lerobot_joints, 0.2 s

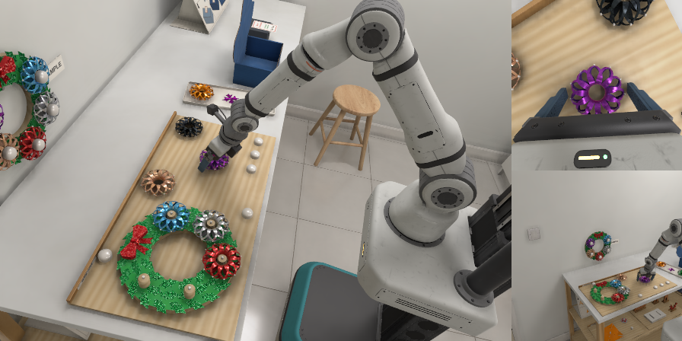R joints 2 40 109 -27 11 -139, 647 -40 827, 35 -10 -93, -29 -96 0, 107. Torso joints 477. Camera 398 684 1591, 11 -69 -72, -94 -30 14
{"j1.pos": 1.9, "j2.pos": 39.5, "j3.pos": 109.2, "j4.pos": -27.4, "j5.pos": 11.5, "j6.pos": -139.0, "grip.pos": 97, "t1.pos": 476.7}

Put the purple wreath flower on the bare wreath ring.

{"j1.pos": 1.9, "j2.pos": 39.5, "j3.pos": 109.2, "j4.pos": -27.3, "j5.pos": 11.5, "j6.pos": -139.1, "grip.pos": 97, "t1.pos": 476.7}
